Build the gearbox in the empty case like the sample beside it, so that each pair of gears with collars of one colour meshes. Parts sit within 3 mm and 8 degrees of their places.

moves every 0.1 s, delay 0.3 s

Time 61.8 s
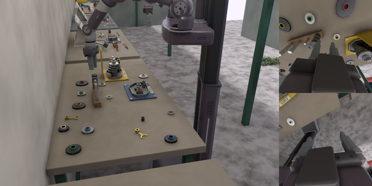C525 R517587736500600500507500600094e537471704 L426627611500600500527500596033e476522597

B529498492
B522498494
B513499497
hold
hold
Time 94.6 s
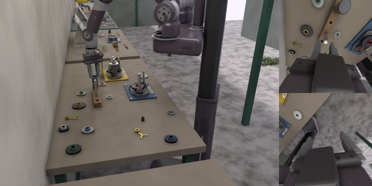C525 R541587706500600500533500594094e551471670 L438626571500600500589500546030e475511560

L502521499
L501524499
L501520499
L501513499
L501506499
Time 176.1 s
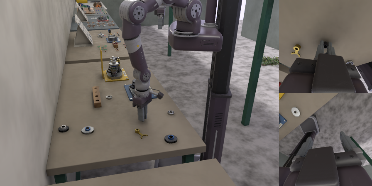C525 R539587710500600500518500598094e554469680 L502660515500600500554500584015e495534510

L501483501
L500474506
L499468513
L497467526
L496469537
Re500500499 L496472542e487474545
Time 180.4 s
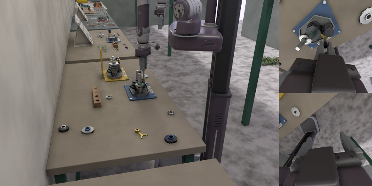C525 R539587711500600500518500598094e554469679 L505630611500600500554500584015e513504601

Re500500500 L501504499e496504505
L500504499e496504506
Re500500500 L500505498e495505505
L501505499e497505504
L501505499e499505503
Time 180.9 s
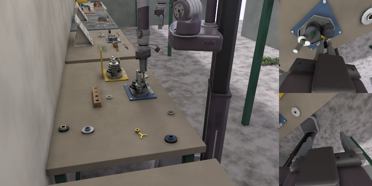C525 R539587710500600500518500598094e554469679 L505633611500600500554500584015e512507602

L501506499e498506502
L501511499501500500500
L501514499
L501513499
L500508499
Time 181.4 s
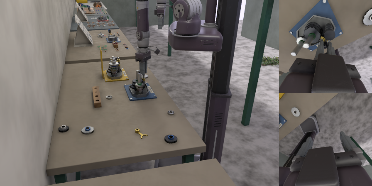C525 R539587711500600500518500598094e554469679 L505637611500600500554500584015e510510604

L500504499
hold
L501500499
hold
L501500499500500500510
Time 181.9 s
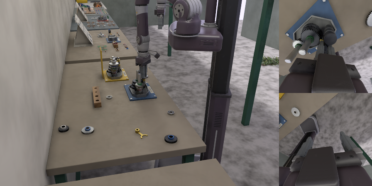C525 R539587711500600500518500598094e554469679 L505642611500600501554499584015e509515605

L501500499500500500509
hold
hold
L501498498
L501491498
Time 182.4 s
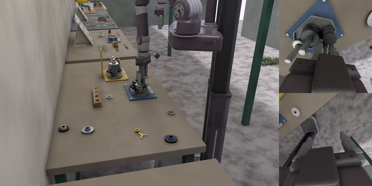C525 R539587711500600500518500598094e554469679 L505642611500600501554499584024e509516605

L500481499
L500466499
Re501500501 L500457498e513461485
L498461494e510465481
L495471486500498499500e503474480
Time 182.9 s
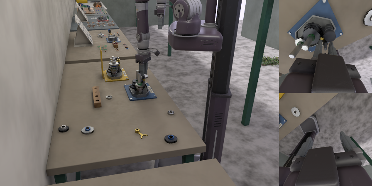C525 R539587711500600500518500598094e554469679 L505637611500600501554499584024e509512604

L486481473500496499500
L478489461500495500500
L474497454500494500500
L474503451499494500514
L474507451500494500500
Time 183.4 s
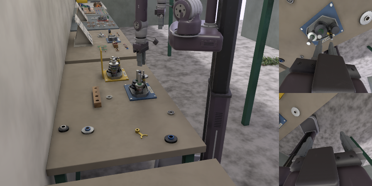C525 R539587711500600500518500598094e554469679 L500620602500600501551499586024e511495594

L475509451500494500500
L473510452500494500500
Re500500501 L473510452500494500500e481512457
L473510451500494500500e484513457
L472510451500494500500e485513458
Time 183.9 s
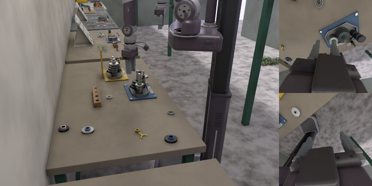C525 R539587711500600500518500598094e554469679 L486623576500600500541500591038e497496574

L473511451500494500500e487515460
L473511451500494501500
L473511451499494501500
L473511451499493500500
L473511451499493501500
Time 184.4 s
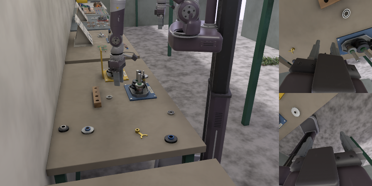C525 R539587710500600500518500598094e554470679 L471629550501600501530499595038e488503551

L473511452499494501500
L473512451499494500500
L473512452499494500500
L473514452499494501500
L473517453499494501500
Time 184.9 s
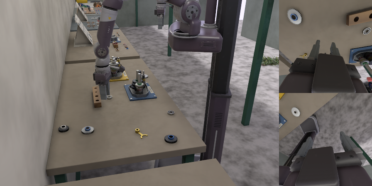C525 R539587710500600500518500598094e554470679 L456635524500600501518499598038e485513532

L475522457499494501500
L479526462499495501500
L486525474499497501500
L494520488
L499511496498499501500
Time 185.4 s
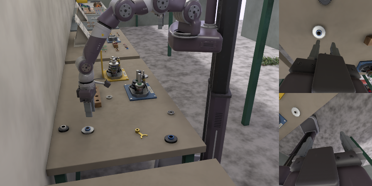C525 R539587710500600500518500598094e554470679 L442645499501600501507498600038e483532518

hold
hold
hold
hold
hold
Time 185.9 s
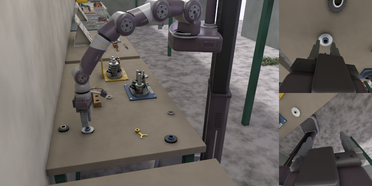C525 R539587710500600500518500598094e554470679 L439652494500600500505500600038e484546515

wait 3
L500503501
L500508501
L501512500
L501514500
L501512500
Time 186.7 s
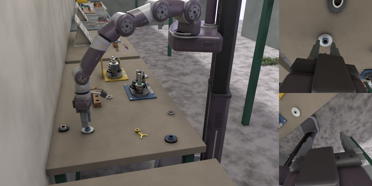C525 R539587710500600500518500598094e554470679 L439653494500600500505500600038e484546515

L501507500
L501503500
hold
hold
L501499500500500500462
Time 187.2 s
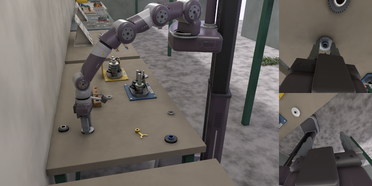C525 R539587710500600500518500598094e554470679 L439659494500600500505500600038e485554516

hold
hold
hold
hold
hold
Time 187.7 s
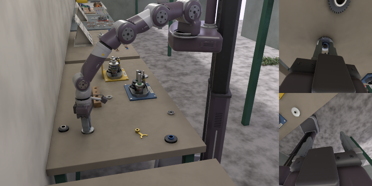C525 R539587710500600500518500598094e554470679 L439659494500600500505500600024e485554516

hold
L502492502
L504484505
L511477516
L520473528501501500500
L526473537
L528477541
L529480544500501499500
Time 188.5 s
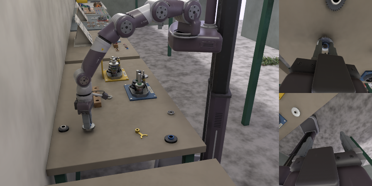C525 R539587710500600500518500598094e554470679 L441654497500600500505500600024e484545516

L529482544
L530482544
L530482543501501499500
L529483542
L529483542
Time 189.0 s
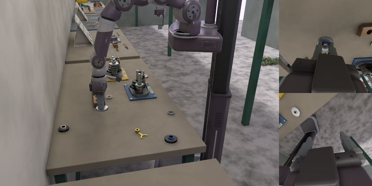C525 R539587710500600500518500598094e554470679 L455642519499600499506501600024e484522528

L529483543
L529483543500501499500
L529483543
L529483542501501500500
L530483542
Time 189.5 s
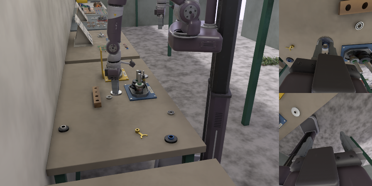C525 R539587710500600500518500598094e554470679 L470633543499600500507500600024e487508544

L529483541500501499500
L528483542500501499500
L526484542
L525488540500501500500
L522492536
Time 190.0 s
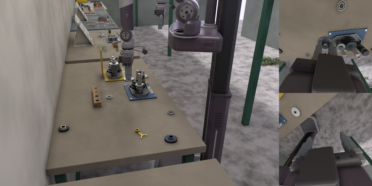C525 R539587710500600500518500598094e554470679 L486625567500600500509500600024e495498564

L514499524
L507504513
L502503505
hold
L501499499
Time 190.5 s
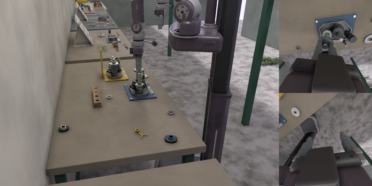C525 R539587711500600500518500598094e554470679 L498621586499600499510501600024e505494582

hold
L501500499
L500505499
L500509498
L500508497500501500500
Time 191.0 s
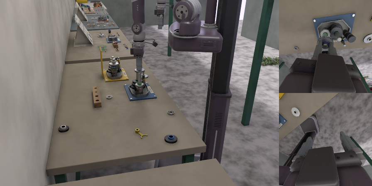C525 R539587710500600500518500598094e554470679 L499622588500600500510500600024e506495582

L500505498
L501504499
L501505499
L501505499
L501504499
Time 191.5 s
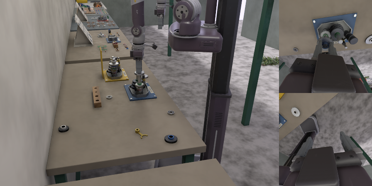C525 R539587710500600500518500598094e554470679 L498625588500600500511500599024e506499582

L501504499
L501505499
L501505499
L501504499
L501504499
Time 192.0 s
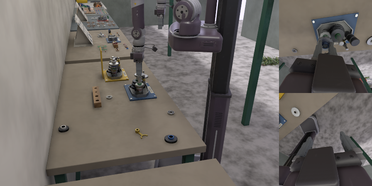C525 R539587711500600500518500598094e554470679 L498629588500600500511500599024e506502583

L500506499
L500513499
L501518498
L501516498
L501510499
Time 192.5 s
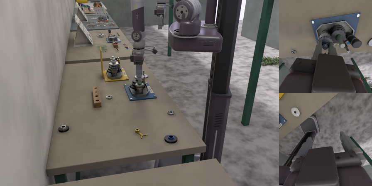C525 R539587711500600500518500598094e554470679 L498632588500600500511500599024e505506583

hold
L501500499
hold
hold
L501499499
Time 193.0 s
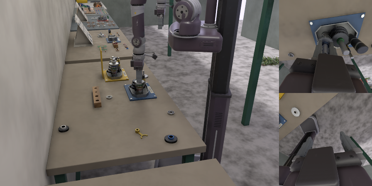C525 R539587711500600500518500598094e554470679 L499639588500600500511500599024e506513583

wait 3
L500499499500500500510
L500499499500500500509
hold
hold
L501497499
L501490499
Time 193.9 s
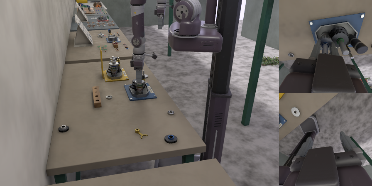C525 R539587711500600500518500598094e554470679 L498639588500600500511500599033e505513583

L501480498
L500470498
L500466494
L498473485
L495483472
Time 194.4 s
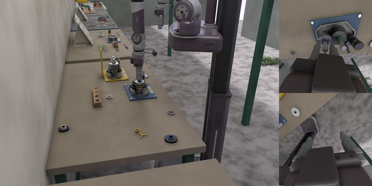C525 R539587711500600500518500598094e554470679 L498633588500600500511500599033e506508583

Re499500500 L493492458500499499500e497493462
Re500499500 L494500449500499500505e499501455
L496506446500499500500
L499509446500499500500
L501511448
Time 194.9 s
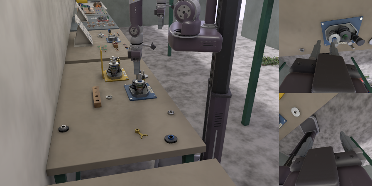C525 R539587711500600500518500598094e554470679 L495622574500600500510500599034e505496571

L503512448
Re500500500 L505512449500499500500e508513455
Re499500500 L507513448e514514456
Re499500500 L510512448e519514458
L512512449499499500500
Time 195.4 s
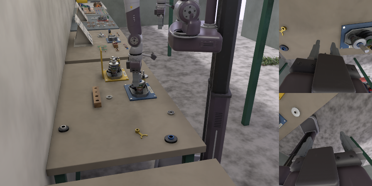C525 R539587711500600500518500598094e554470679 L495628544500600501509499600038e500501547

L515512450
L517511450499499500500
L521511451
L523512452500499500500
L526512454
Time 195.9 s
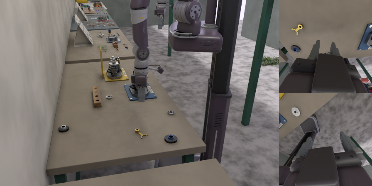C525 R539587710500600500518500598094e554470679 L502636517500600501508499600038e507508522

L528513454499499500500
L531512456
L532512458
L533513460
L530515467499499499500
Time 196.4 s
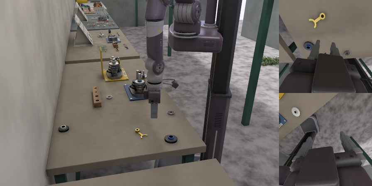C525 R539587710500600500518500598094e554470679 L517643492500600501506499600038e519516499

L519514478
L510511488
L504505495
hold
hold
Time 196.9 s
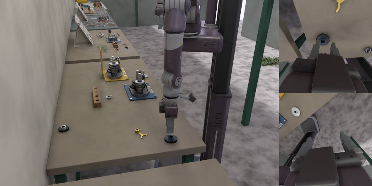C525 R539587710500600500518500598094e554470679 L531651476500600501505499600038e534524484

hold
L501503498
L501508497
L501513498
L500515498
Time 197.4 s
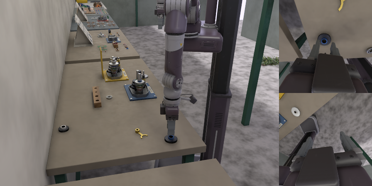C525 R539587710500600500518500598094e554470679 L532652475500600500505500600038e535525484

L500513499
L500508500
L500503500
hold
hold
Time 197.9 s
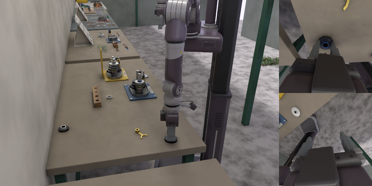C525 R539587710500600500518500598094e554470679 L532659474501600500505499600038e535532483

L500500501500500501462
hold
L501500500500500500500
hold
hold
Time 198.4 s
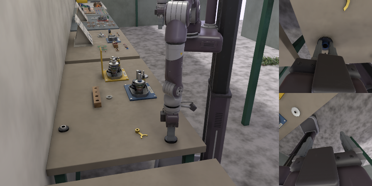C525 R539587710500600500518500598094e554469679 L532659474500600500505500600024e535533482

hold
L499492502
L496484505
L487478515
L478475527
L472476536
L469479541500500500500
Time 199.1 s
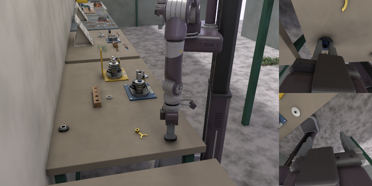C525 R539587710500600500518500598094e554470679 L531656475500600500505500600024e534530484

L470483544
L472484544
L474484546
L476485547
L479485547501499500500
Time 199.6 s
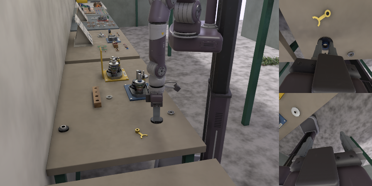C525 R539587710500600500518500598094e554469679 L516644494501600499505501600024e522518502

L481485549
L483485550
L485485549
L489485549
L491485550500500500500
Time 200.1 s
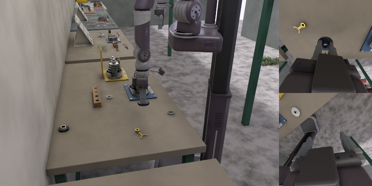C525 R539587710500600500518500598094e554469679 L502636519501600500504500600024e511510525

L493486550
Re501500500 L495485550e487486544
Re501500500 L496485550500500500500e491485544
L496484551e510487543
Re500501500 L498484552e525489537
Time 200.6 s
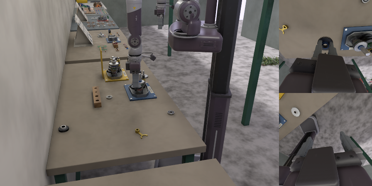C525 R539587710500600500518500598094e554469679 L494627547500600500504500600024e504501547

L500484551e526491533
L504486552
L505490553501499500500
L506497549
L506504542501500500500
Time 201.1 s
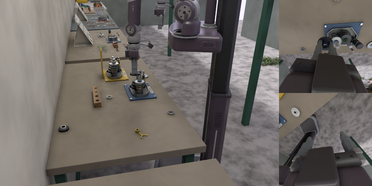C525 R539587711500600500518500598094e554470679 L493620576500600499504501600024e507494569

L505510527
L503512512
L502507503
hold
hold
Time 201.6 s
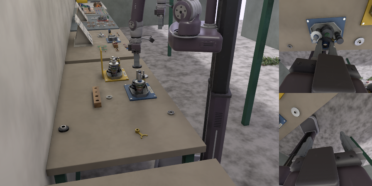C525 R539587711500600500518500598094e554470679 L496620600500600499503501600024e513497585

hold
L500503499
L500508499500500501500
L500508499
L501505499
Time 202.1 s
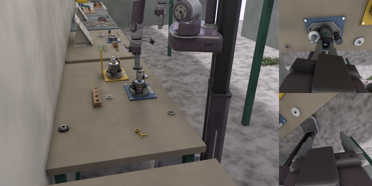C525 R539587710500600500518500598094e554470679 L496622601500600500503500600024e512498586

L501504499
L501504499
L501504499
L501505499
L500505499
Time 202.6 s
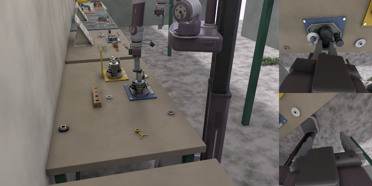C525 R539587710500600500518500598094e554470679 L496626601499600500503500600024e511502587

L500504499
L501504498
L501505498
L501505499
L501506499
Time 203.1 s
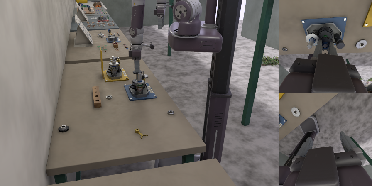C525 R539587711500600500518500598094e554470679 L496629601500600500503500600024e510504588

L501512499
L501518499
L500516499
L501510499501499500500
L501504499
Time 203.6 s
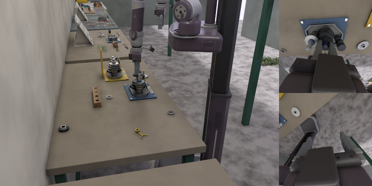C525 R539587710500600500518500598094e554470679 L496634601500600500503500600024e508509590

hold
hold
hold
L501500498500501500510
L501500498500501500509
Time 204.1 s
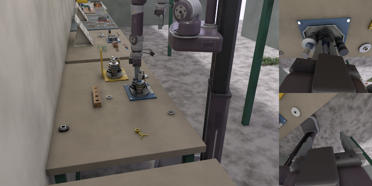C525 R539587710500600500518500598094e554470679 L496639601500600501502499600024e507514591

L501500498500500500500
hold
L501498499
L501491499
L500481499
L500469499
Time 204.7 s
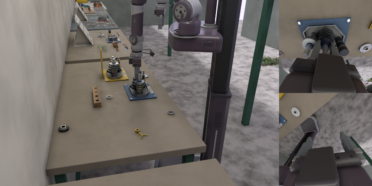C525 R539587710500600500518500598094e554470679 L496639601500600501503499600033e507514590

L501461498
L501466491500498500500
L501476480499496500500
L500487466499493500500
L500497453500491499500
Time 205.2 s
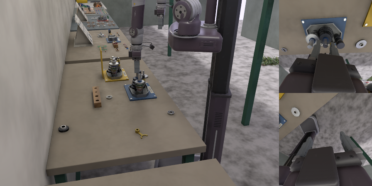C525 R539587711500600500518500598094e554470679 L496627601499600501503499600033e510502587

L501504446500490499500
L501509445500489500500
Re500500501 L501512446500489500500e491510462
Re500500501 L501514446500489500500e497514457
Re499500500 L502515446500489500500e498515457
